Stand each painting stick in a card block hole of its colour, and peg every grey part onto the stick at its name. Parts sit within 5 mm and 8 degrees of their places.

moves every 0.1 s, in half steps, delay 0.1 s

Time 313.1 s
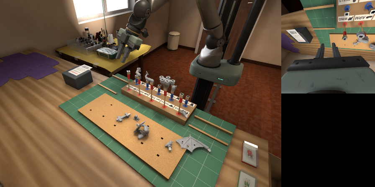C537 R475575411456588482574524437025e568500478

R570474443524472496500
R570476443523472494500
R569480445523472494500
R569484445523472494500
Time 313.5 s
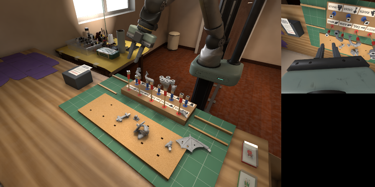C537 R490570399462592491586531459025e572499471

R569484445521472493500
R569488445520472491500
R569490445520472491500e495518464
R570492443520470491500
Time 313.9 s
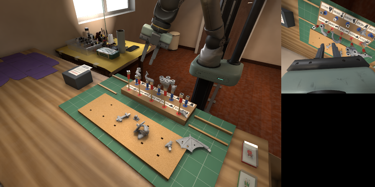C537 R506566387469595499594530484025e573500464

R569494445520470491500
R569498445520470489500
R571500445518472489500
R569502445517472487500
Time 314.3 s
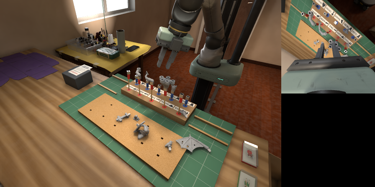C537 R521565375476597507597523510025e573505454

R571504445517470487500
R568510444515470488500
R569514445515470486500
R559528454513474486500
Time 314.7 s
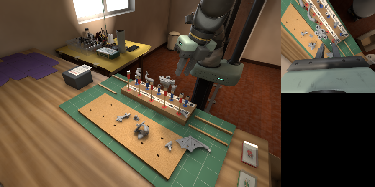C537 R536566362483597514593511534025e575513441

R546546463510480491500
R529568476507488494500
R515590488503494497500e483522490
R503602497
